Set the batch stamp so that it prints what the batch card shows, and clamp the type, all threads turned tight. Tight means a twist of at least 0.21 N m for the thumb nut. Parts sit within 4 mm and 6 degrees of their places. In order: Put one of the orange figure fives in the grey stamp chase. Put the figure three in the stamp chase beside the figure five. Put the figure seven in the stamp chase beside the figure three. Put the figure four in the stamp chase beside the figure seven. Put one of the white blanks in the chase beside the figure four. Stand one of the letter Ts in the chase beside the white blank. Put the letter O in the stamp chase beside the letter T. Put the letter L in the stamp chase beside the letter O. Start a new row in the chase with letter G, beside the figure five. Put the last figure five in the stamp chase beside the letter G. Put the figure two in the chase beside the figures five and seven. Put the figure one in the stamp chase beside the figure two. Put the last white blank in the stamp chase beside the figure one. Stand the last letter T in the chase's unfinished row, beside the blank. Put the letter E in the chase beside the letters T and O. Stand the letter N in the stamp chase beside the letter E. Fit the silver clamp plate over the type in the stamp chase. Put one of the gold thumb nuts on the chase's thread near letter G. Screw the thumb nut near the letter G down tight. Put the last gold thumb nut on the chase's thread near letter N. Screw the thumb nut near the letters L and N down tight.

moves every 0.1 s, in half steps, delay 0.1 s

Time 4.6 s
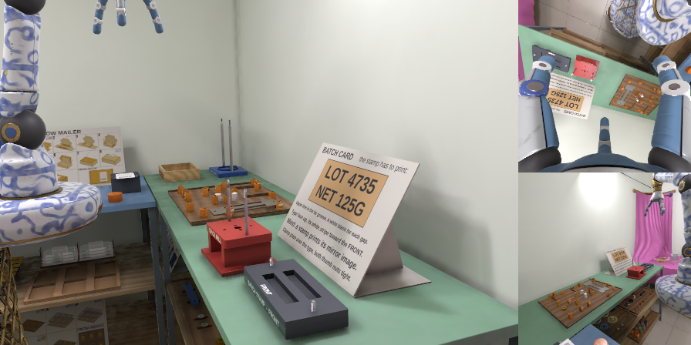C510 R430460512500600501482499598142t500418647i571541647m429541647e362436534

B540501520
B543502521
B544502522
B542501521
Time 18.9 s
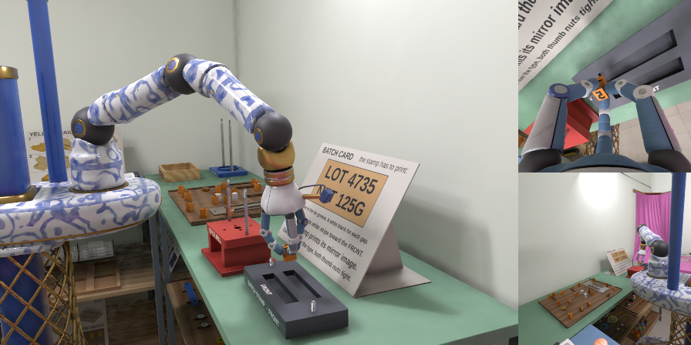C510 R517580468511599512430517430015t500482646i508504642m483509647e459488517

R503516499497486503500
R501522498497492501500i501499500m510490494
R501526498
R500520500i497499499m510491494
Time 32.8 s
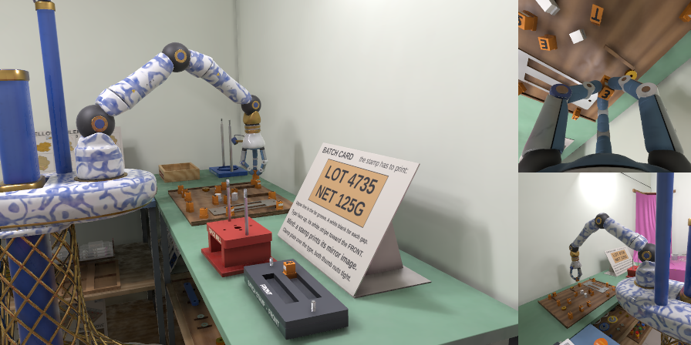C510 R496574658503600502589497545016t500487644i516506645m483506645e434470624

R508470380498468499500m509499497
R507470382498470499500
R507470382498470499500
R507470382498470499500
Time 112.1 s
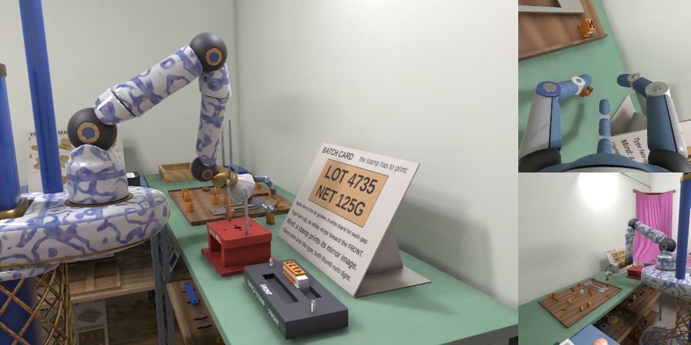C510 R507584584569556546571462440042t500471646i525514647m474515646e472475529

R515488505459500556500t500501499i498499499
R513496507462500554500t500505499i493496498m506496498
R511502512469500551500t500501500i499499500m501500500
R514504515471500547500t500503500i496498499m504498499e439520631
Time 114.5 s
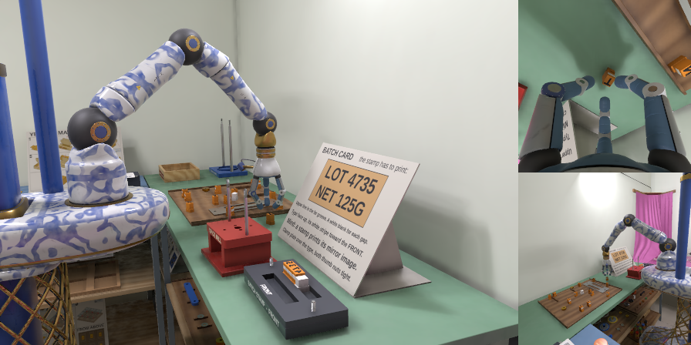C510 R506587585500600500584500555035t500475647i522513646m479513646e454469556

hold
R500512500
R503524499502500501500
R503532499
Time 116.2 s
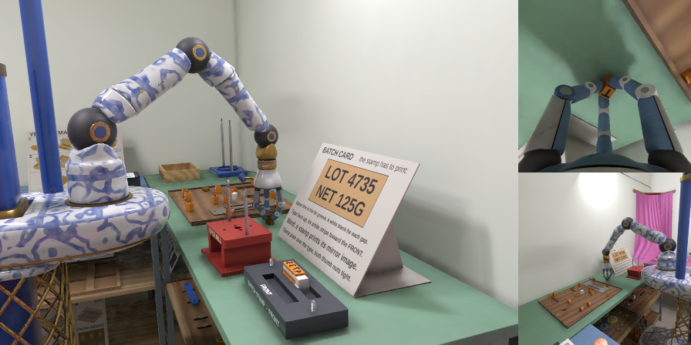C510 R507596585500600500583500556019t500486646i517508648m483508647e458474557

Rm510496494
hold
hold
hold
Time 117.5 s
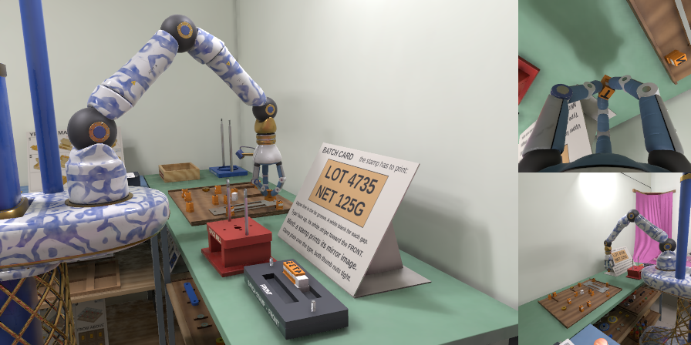C510 R507573577501600501579498562016t500488644i516506645m484506645e451461548

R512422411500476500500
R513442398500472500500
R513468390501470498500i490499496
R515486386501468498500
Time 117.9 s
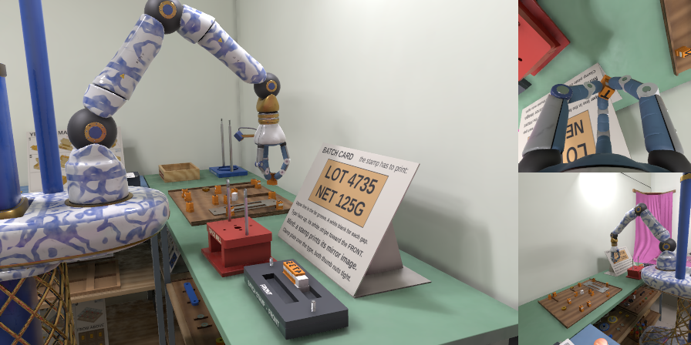C510 R510557554503600503563496577016t500488644i516506645m484506645e445449531

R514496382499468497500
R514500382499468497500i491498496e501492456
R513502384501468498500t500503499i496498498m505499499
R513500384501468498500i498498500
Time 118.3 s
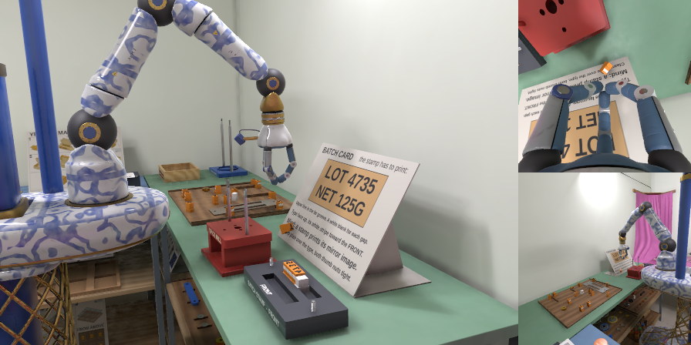C510 R513557532504600504545495589004t500489643i508505642m492504641e445447522

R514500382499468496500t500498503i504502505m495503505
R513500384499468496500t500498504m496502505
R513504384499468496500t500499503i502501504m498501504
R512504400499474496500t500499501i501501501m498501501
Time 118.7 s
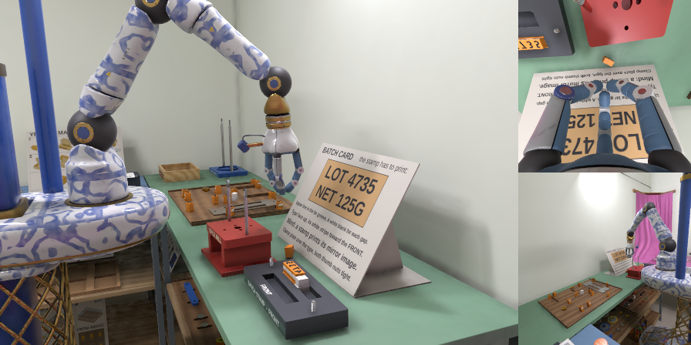C510 R516557507505600506522493597009t500488646i511506646m489506646e446448511

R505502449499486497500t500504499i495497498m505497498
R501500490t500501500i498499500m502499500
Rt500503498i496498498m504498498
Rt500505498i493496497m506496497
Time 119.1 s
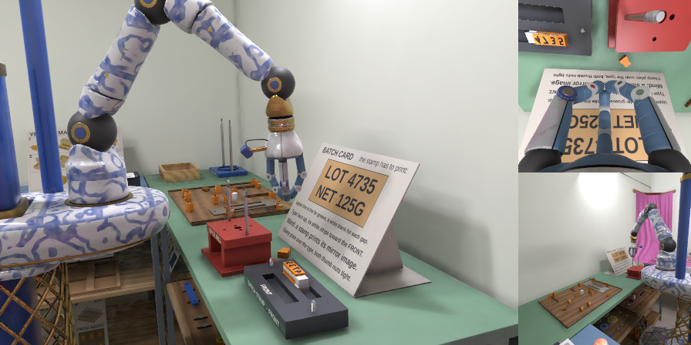C510 R517558497506600506513493599004t500490646i508505646m492505646e448449505

Rt500498501i502501501m498501501
R501502504499508502500t500491502i508504502m492505502
R502506511501522504500t500486501i513507501m487508501
R505514523500542506500t500485500i513508500m487508500
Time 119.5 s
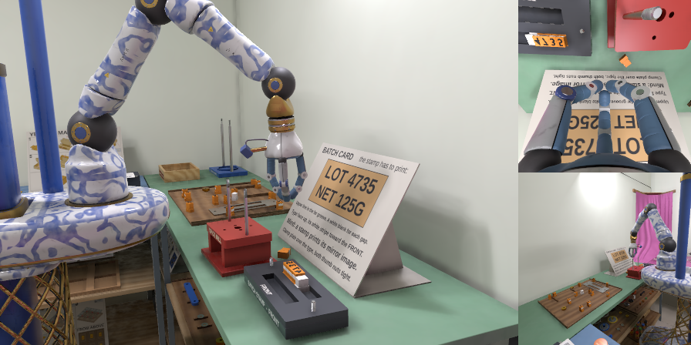C510 R517558497506600506518493598011t500486647i511506646m489506646e448449505

R507520534497560508500m491505500
R508524543497574509500t500495500
R507528545496582511500
R507528545494584511500
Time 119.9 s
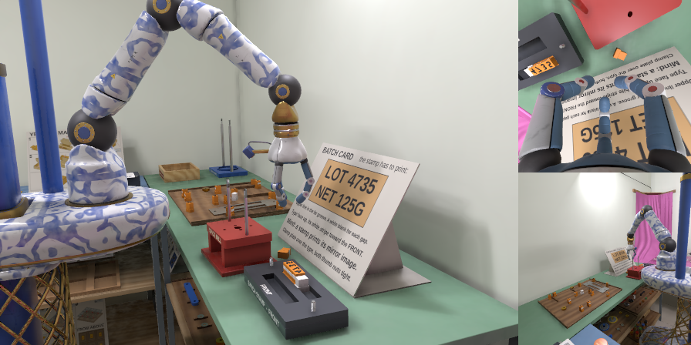C510 R519564506500600502567498574036t500474647i522513646m478513646e454453514

R509526546491582507500
R508536543492574506500
R508550539494562504500
R507562534495548502500
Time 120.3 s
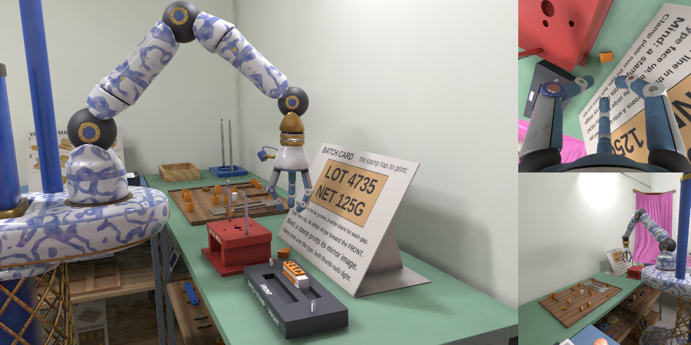C510 R520570514495600499594505532036t500474647i522513646m478513646e459457522

R505570529496536501500
R501564522498524499500
R502548513501514498500
R502526507501506498500
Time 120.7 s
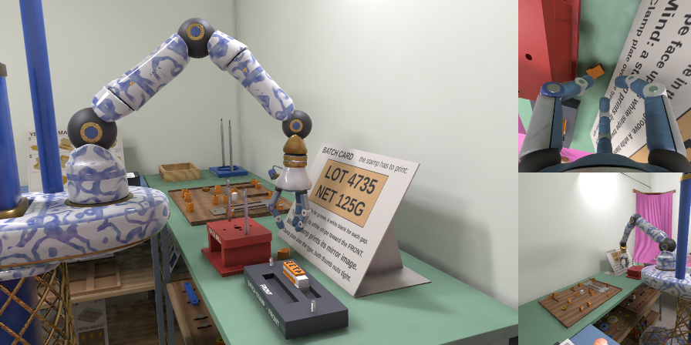C510 R521584520493600497599507508036t500474647i522513646m478513646e465466529

hold
R500500500
R500500500
hold
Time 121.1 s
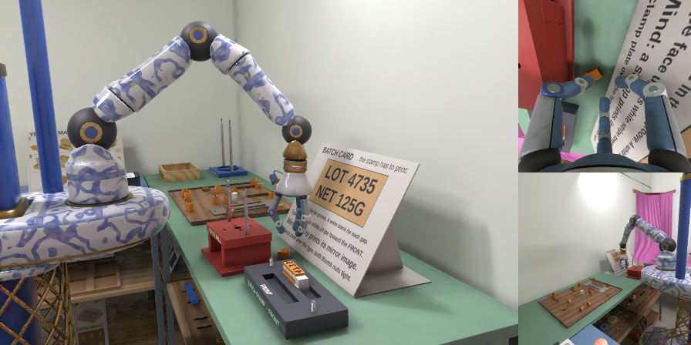C510 R521587520494600498600507507036t500474647i522513646m478513646e467468530

R496506499
R492518497
R491526497499498502500
R491528497
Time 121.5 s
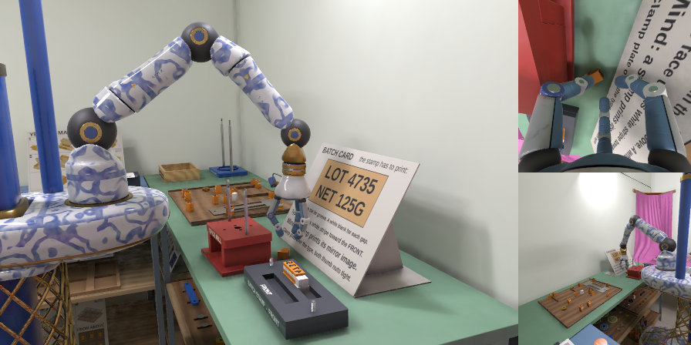C510 R520589520493600498600507507036t500474647i522513646m478513646e467469529

R492528497
R492526497
R492522497
R492522497
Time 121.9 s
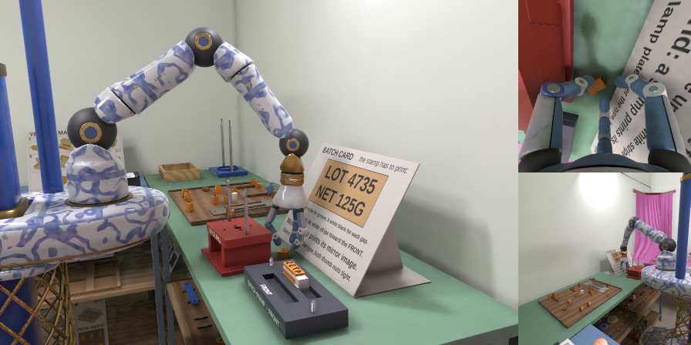C510 R519595520493600497599507508036t500474647i522513646m478513646e470472529

R496520499
R498518499
R498512499
Ri501501501
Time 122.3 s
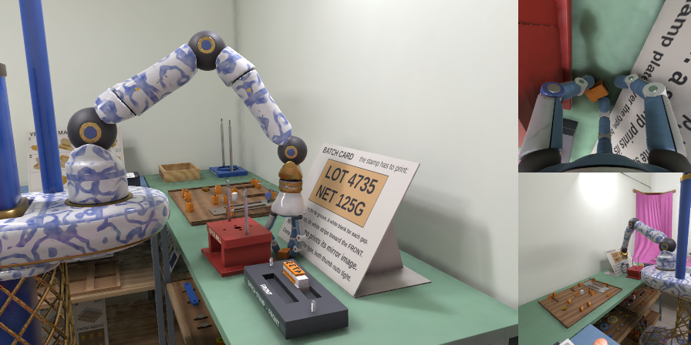C510 R518600519493600497599507508036t500474647i522512646m478513646e471474529

hold
Rt500501500
Rt500506500i495498500m505497500
Rt500512500i490495500m510495500
Rt500512500i489494500m510494500
Rt500509500m508496500
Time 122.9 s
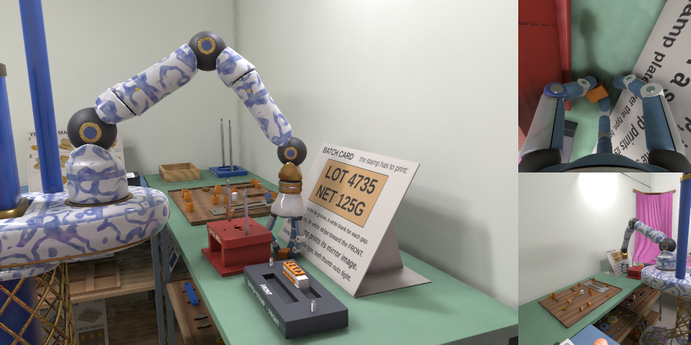C510 R518600519493600497599507508023t500481647i517509647m483510647e471474529

Rt500502498i499499498m503497497
Rt500504496i497498496m507493494
Rt500507495i495497495m509491493
Rm508492495
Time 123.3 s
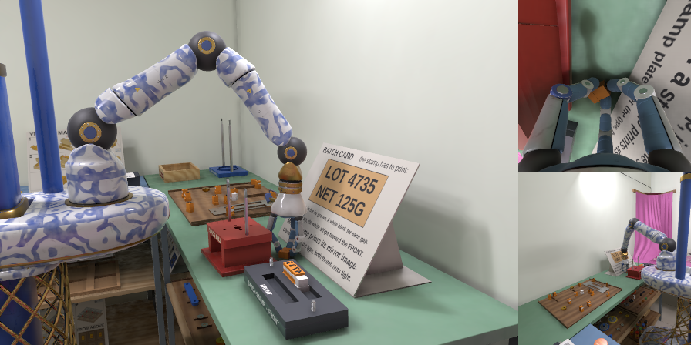C510 R518600519493600497599507508018t500482647i512506645m485511647e471474529

Rt500510496i495497498m508491496
Rm508490495
hold
Rt500507498i499500500m505491497
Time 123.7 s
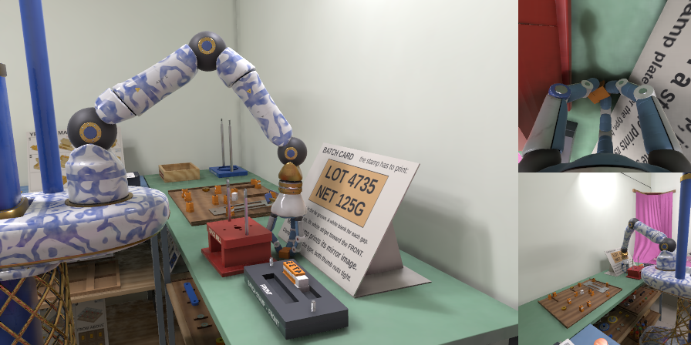C510 R518600519493600497599507508015t500482646i509505644m485511646e471474529

hold
R500492500t500507497
R504478501m506491496
R505464504
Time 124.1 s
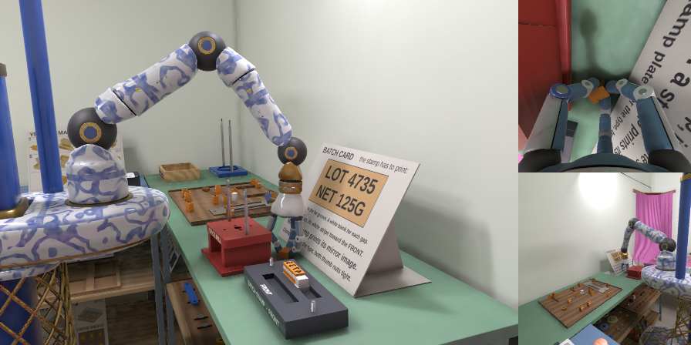C510 R518598519493600497599507508016t500482647i509506644m484510647e471473529

R504456508
R502452513
R500450519500502500500
R493458538499508502500
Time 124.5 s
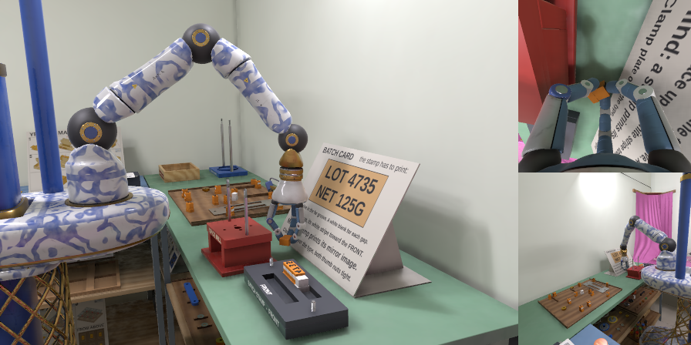C510 R519590521493600497599507508016t500482647i509506644m484510647e467469530

R481472561499516502500t500508496i499498499m507490495e473484541
R471486581500520500500
R467492586500522500500
R467494588500524500500t500509496i498498498m508489495
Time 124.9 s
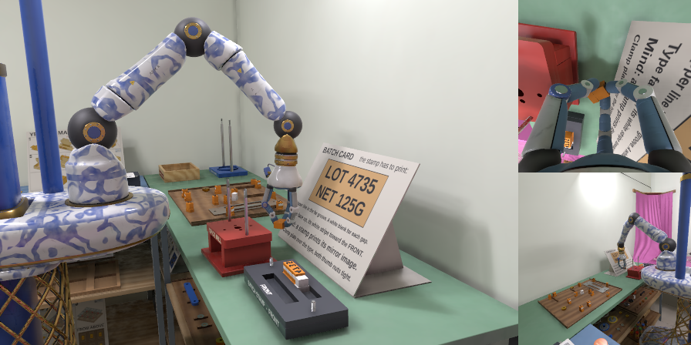C510 R515584533493600498600507498016t500482647i509505644m484510646e461464537

R467496586500524500500t500510496i497498498m509488494
R472496586506524496500
R477496583512524489500
R485496579517522483500
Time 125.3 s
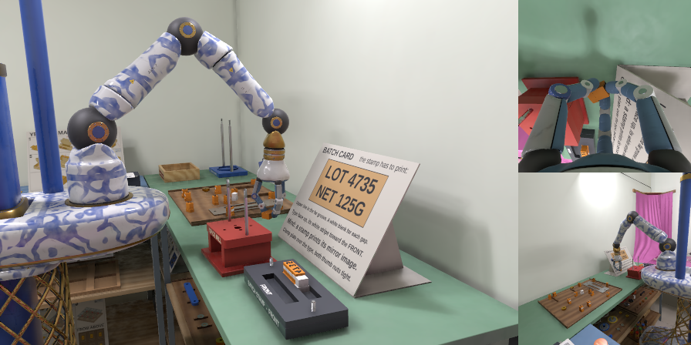C510 R508583553494600501598506480015t500482647i509505643m484510646e455463546

R492496576521520478500
R496498573525518477500
R499498568528518474500
R500498553527514471500
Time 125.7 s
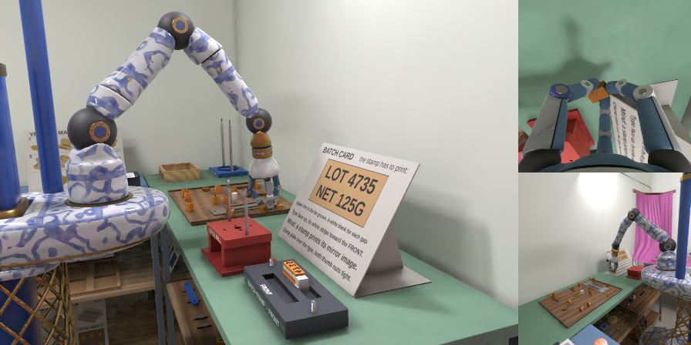C510 R506582572512598517593495463015t500482647i509505643m484510646e449458546

R502502537525510473500
R504504525522508474500
R506506519520508473500
R509502522527508465500i499499499m508488494e592562354
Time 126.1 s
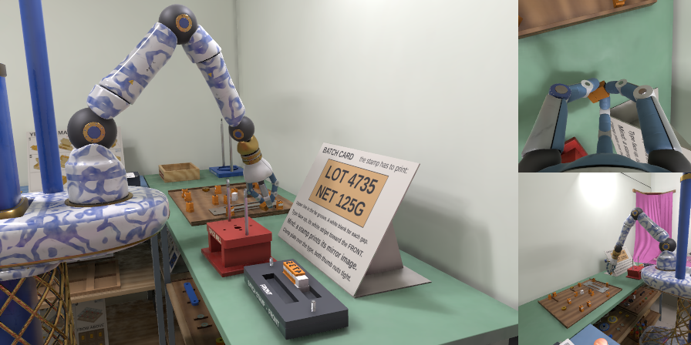C510 R507583580533589530587484453015t500482647i509505643m484510646e459459527

R513500528536508453500e597596364
R512500526542506447500
R505506517544502448500
R497516508541500451500
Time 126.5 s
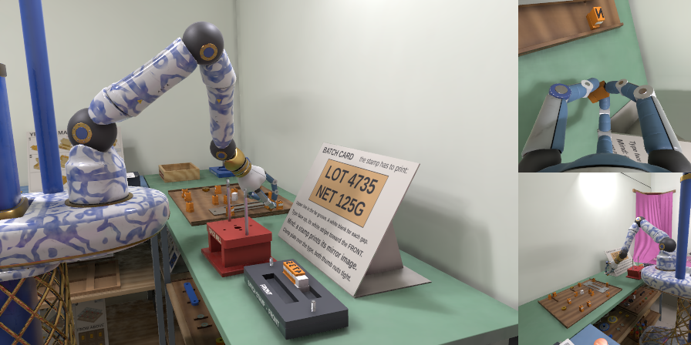C510 R510584584557570543578471445015t500482647i509505643m484509646e473475509

R493528502532500458500
R494536500519500475500
R498534499508500488500
R498520499
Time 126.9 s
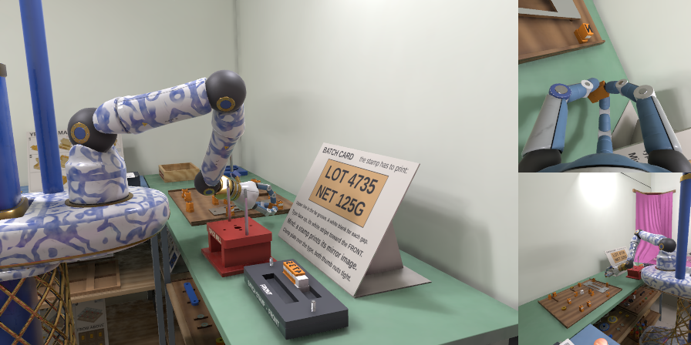C510 R510589586572541555569463437015t500482647i509505643m484509646e484501502

R500506500
R500502500501500498500
R501500498i500498500m509489494
hold
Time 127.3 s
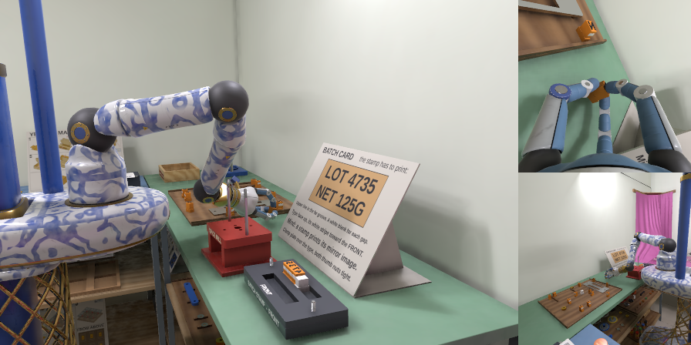C510 R510592586573539556568462437015t500482647i509505643m484509646e485505503

hold
hold
R500500500e500484525
Re496458558
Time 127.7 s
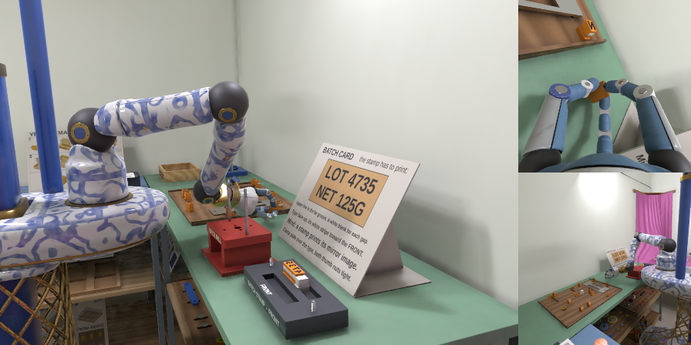C510 R510592585574539556568462437016t500482647i509504643m484509646e485504504

R499500502e491446586
R497502501499500502500e484448592
Re478452592
Ri499500500e474460593
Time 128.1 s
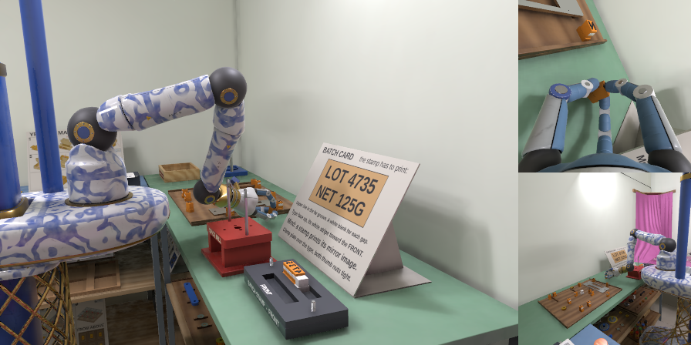C510 R509592585573538556568463437016t500482647i509504643m484509646e482493523

Re469466595
Re471476577
R500500500
hold
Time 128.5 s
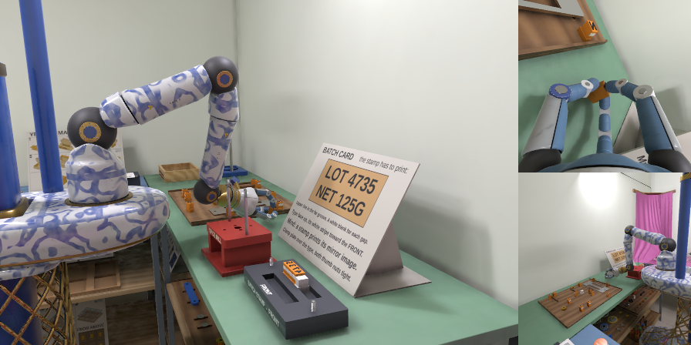C510 R509592586573538557568463437016t500482647i509505644m484509646e477488537

hold
hold
R497506501497500497500
R497510501496500494500
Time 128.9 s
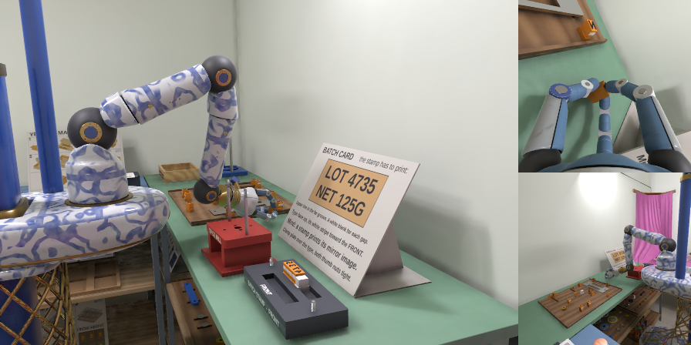C510 R510592585574539556568462437016t500482647i509505644m484509646e477489538

R497512501496500494500
R497514501496502494500
R497514501496502492500
R499510502496500494500t500507497m507492496
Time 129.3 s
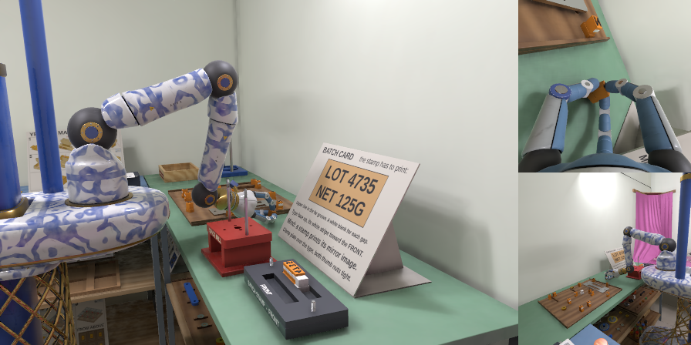C510 R509595586576537554565457438016t500482647i509505644m484509646e477493541

R499506502t500503499m502497499
R498502499t500499500i501500500m499500500
Rt500499500i501501500m499500500
Rt500498500i502501500m498500500
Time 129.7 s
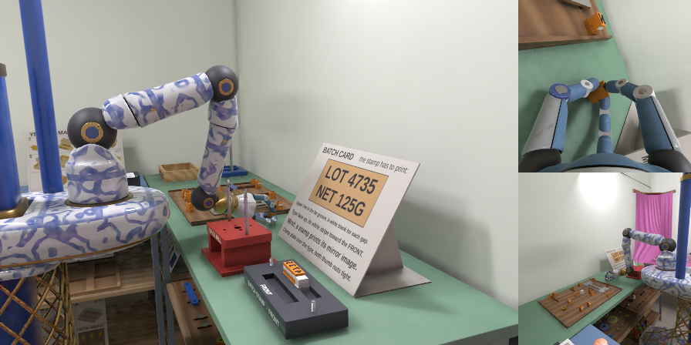C510 R509596586576536554565455439017t500481647i509505644m483510647e477494541

Rt500498499i503502500m498501499
Rt500494500i507504501m495502500
Rt500489500i513508502m491505500
Ri513508502
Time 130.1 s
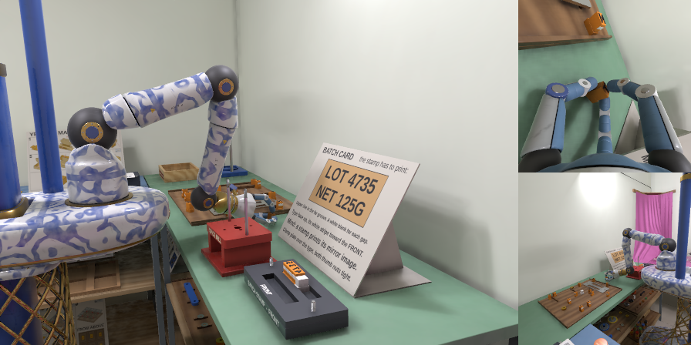C510 R509596586576537554565455439027t500476647i514508644m480512647e477494541

Ri510506502
Ri506504501
hold
R500498500
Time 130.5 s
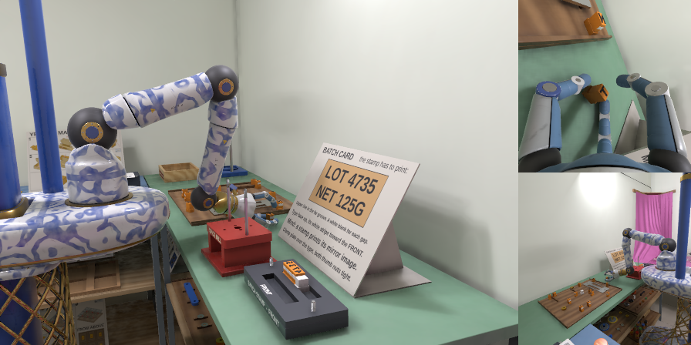C510 R509596586576537554565455439046t500468647i526515646m473516647e477494541

R495486496
R490470492
R486462491
R488460492499500502500
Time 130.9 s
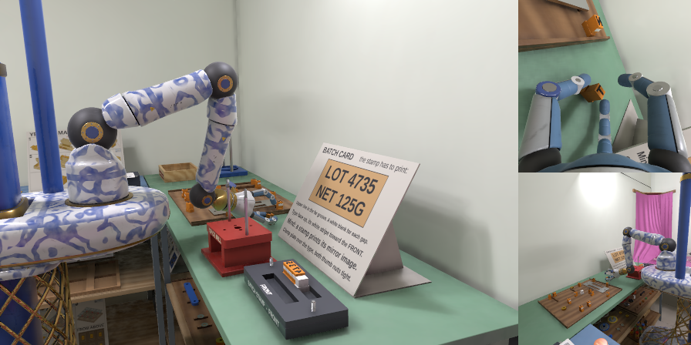C510 R507592585576537554565455439047t500468647i527516646m473516647e476489540

R493460495490500516500
R500464500479500531500t500504500i498499500m503498500
R505472504470502542500t500506500i496498500m505497500
R511478506466502549500
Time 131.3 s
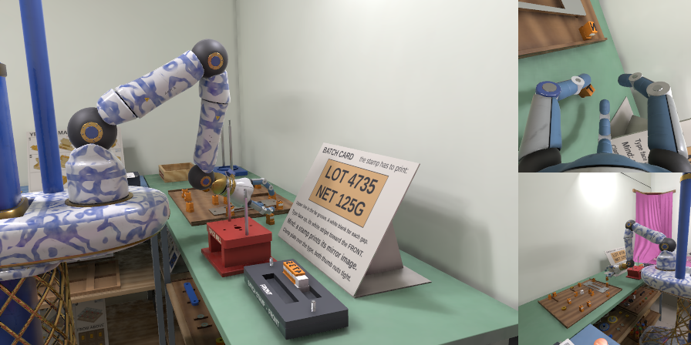C510 R506584584569553549571459443044t500470647i526515646m474515647e465469536

R514484507462502554500t500502500i499499500m502499500
R514490507461502556500t500505498i495497498m506497498
R513500511463504557500t500501500i498499500m501500500
R514506514464504555500e455518603
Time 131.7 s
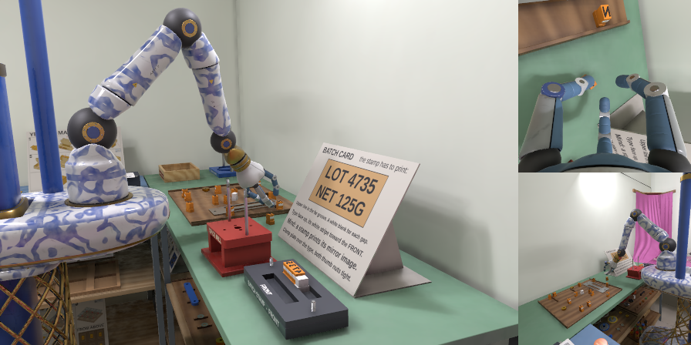C510 R508583585547583532582473450036t500475647i523513646m478513646e454458539

R514510514465502551500e482546598
R517514506464502547500m499500500e509564577
R513514507472502537500
R508512503479502524500
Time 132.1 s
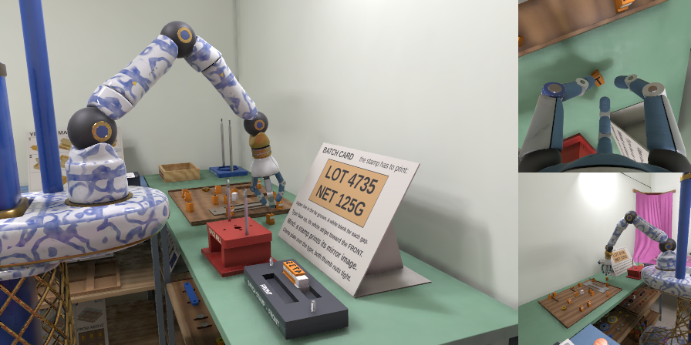C510 R510585587508599506588496453035t500475647i522513646m478513647e451469559

R503506499490502511500
hold
hold
hold
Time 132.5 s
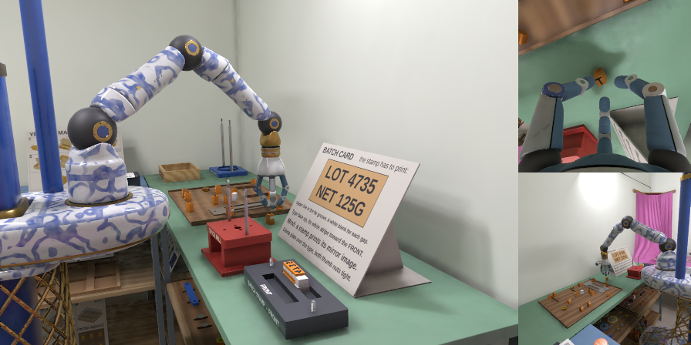C510 R510586587500600500588500452035t500475647i522513646m478513646e453472561

R501502503500498500500
R501504503
R500502500499498502500
hold
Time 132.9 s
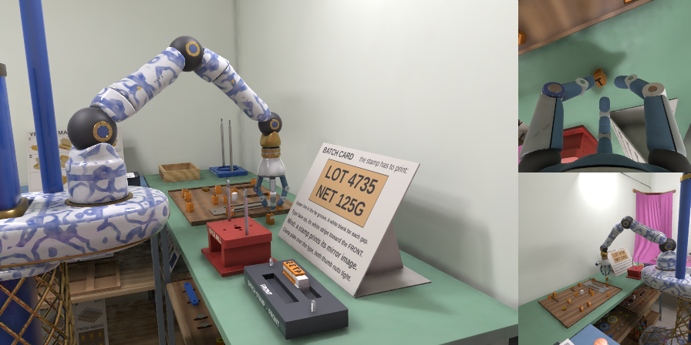C510 R510587587500600500588500453035t500475647i522513646m478513646e453473561

hold
hold
R500512500501500498500
R500524500
R500532500
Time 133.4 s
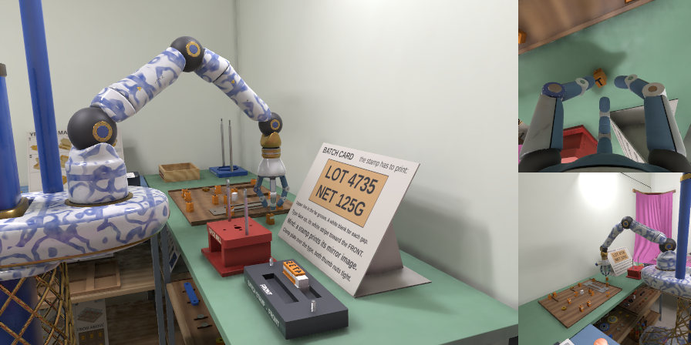C510 R510589587500600500588500453035t500475647i522513646m478513646e454474562

R500532500
R500528500
R498522499
R498512499
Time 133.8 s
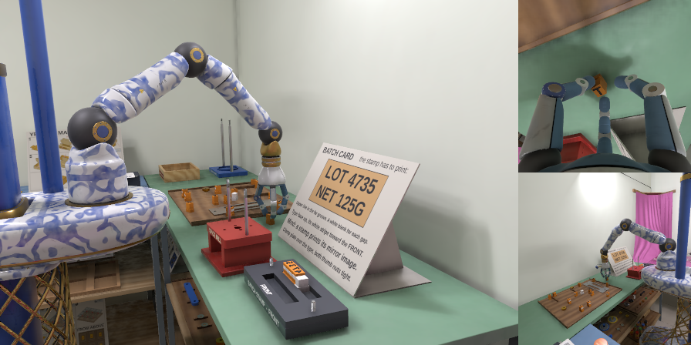C510 R510595587500600500588500453035t500475647i522513646m478513646e456478563

hold
hold
Rt500503500i498499500m502499500
Rt500509500i493496500m507496500
Rt500513500i490494500m510494500
